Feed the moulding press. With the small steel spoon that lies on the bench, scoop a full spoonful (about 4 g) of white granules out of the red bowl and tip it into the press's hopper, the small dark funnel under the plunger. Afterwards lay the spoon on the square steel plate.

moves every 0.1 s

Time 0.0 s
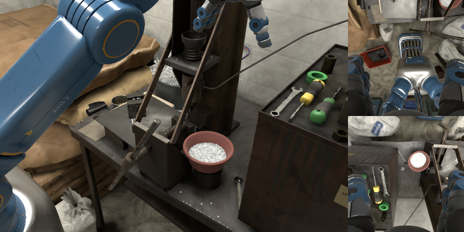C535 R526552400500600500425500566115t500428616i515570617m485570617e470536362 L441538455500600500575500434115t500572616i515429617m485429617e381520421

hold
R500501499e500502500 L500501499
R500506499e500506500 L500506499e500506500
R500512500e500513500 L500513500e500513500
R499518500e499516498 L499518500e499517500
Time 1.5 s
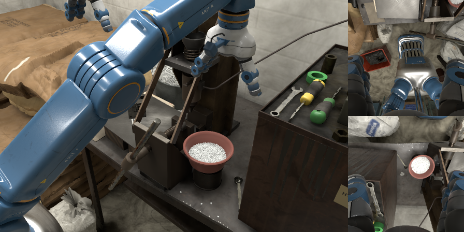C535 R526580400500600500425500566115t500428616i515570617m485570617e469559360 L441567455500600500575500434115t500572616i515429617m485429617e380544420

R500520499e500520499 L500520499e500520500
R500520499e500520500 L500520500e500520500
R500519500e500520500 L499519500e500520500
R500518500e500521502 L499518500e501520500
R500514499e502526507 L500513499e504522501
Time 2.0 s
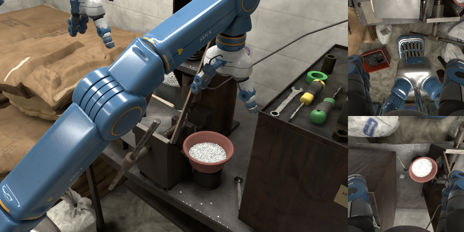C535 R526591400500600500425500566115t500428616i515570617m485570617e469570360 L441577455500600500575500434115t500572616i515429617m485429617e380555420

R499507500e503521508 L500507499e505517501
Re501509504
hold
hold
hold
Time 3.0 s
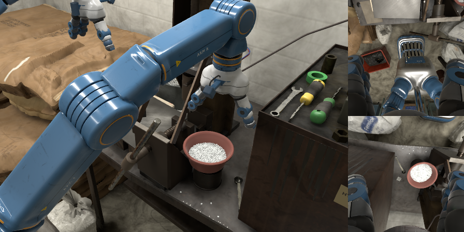C535 R525603398501600501417500556115t500428616i515570617m485570617e467568352 L441578455500600500575500434115t500572616i515429617m485429617e382560421

R496548492501484500500
R497550491501482500500
R497549491501481501500
R497549492500482501500
R498550495500482501500 L500500500
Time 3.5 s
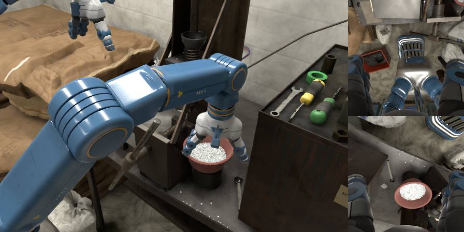C535 R523631394499600502403499524115t500428616i515570617m485570617e466565342 L441578455500600500575500434115t500572616i515429617m485429617e382560421

R498551497500481501500
R498550499500482501500
R499550502500482501500
R499550505500483500500
R500550508500484500500
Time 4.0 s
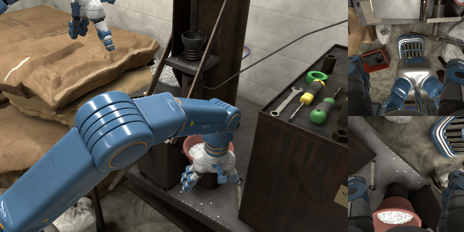C535 R522659395497600501401497490115t500428616i515570617m485570617e473572343 L441578455500600500575500434115t500572616i515429617m485429617e382560421

R503549510499486500500
R508548511499489500500
R512545511500493500500
R513540510500497500500
R512530508
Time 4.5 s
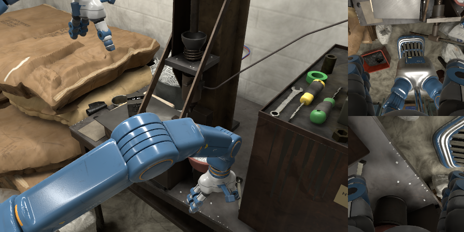C535 R528684401496600499403496475115t500428616i515570617m485570617e484588352 L441578455500600500575500434115t500572616i515429617m485429617e382560421

R509519505
R505508502
R502502501
hold
hold
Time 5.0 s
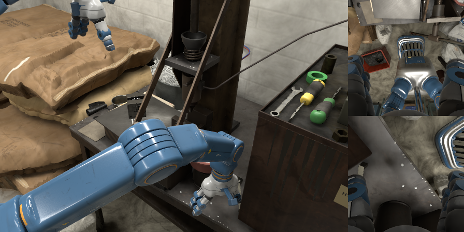C535 R530688402497600499403497475115t500428616i515571617m485570617e486594355 L441578455500600500575500434115t500572616i515429617m485429617e382560421

R504503505500499500500
R510507510500498499500
R513509514501497499500
R514510515501497498500
R511510510
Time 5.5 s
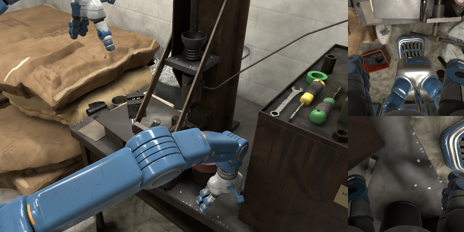C535 R536692408499600500404499471115t500428616i515570617m485570617e488601359 L441578455500600500575500434115t500572616i515429617m485429617e382560421

R508509506500499499500
R506508504
R504507502
R502507500
R500506500
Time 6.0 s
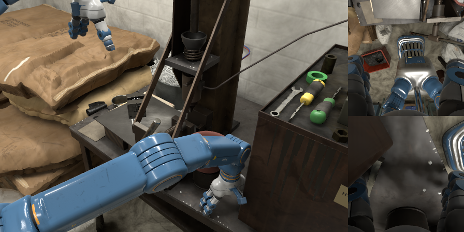C535 R538697410499600499405499470115t500428616i515571617m485570617e489607362 L441578455500600500575500434115t500572616i515429617m485429617e382560421

R497503500
R495500501
R495498501
R495498500
R495498500
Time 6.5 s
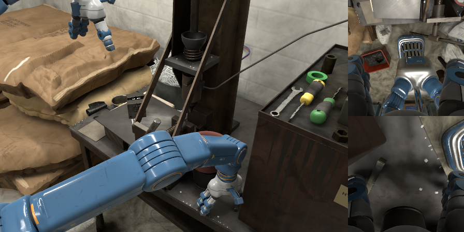C535 R536697410499600499405499470115t500428616i515571617m485570617e488606362 L441578455500600500575500434115t500572616i515429617m485429617e382560421

R495498500
R495498500
R495498500
hold
hold
hold
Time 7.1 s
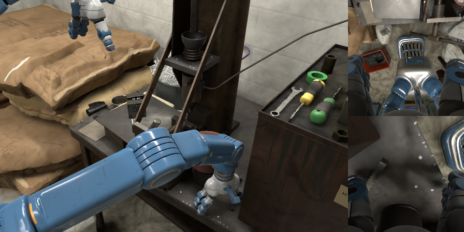C535 R534696410499600500404499470115t500428616i515571617m485570617e488604362 L441578455500600500575500434115t500572616i515429617m485429617e382560421

R499496497
R498493495
R495493494
R490495493
R489497494
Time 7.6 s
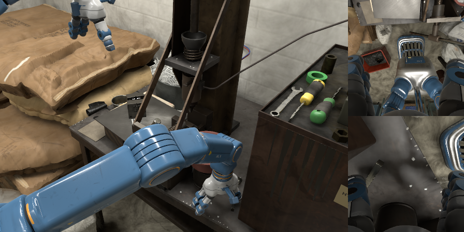C535 R532693408499600500405499470115t500428616i515571617m485570617e487599359 L441578455500600500575500434115t500572616i515429617m485429617e382560421

R488499495
R490500496
R494502498
R497502499
R498502500
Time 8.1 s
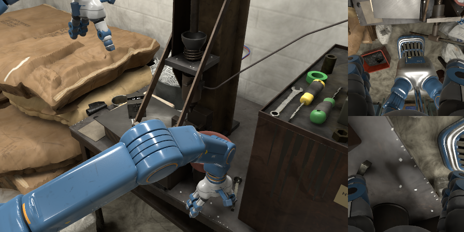C535 R527694406499600500405499470115t500428616i515570617m485570617e486596358 L441578455500600500575500434115t500572616i515429617m485429617e382560421

R499501500
hold
hold
R499501500
R498501500
R496501501
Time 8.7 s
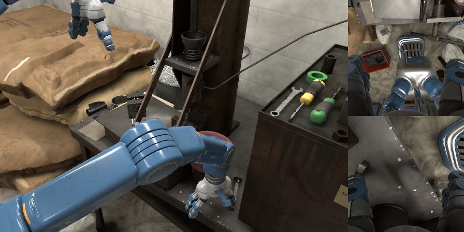C535 R527695406499600500404499470115t500428615i515571617m485570617e486596358 L441578455500600500575500434115t500572616i515429617m485429617e382560421

R495500501
R496500501
R496501501
R496501501
R496500501
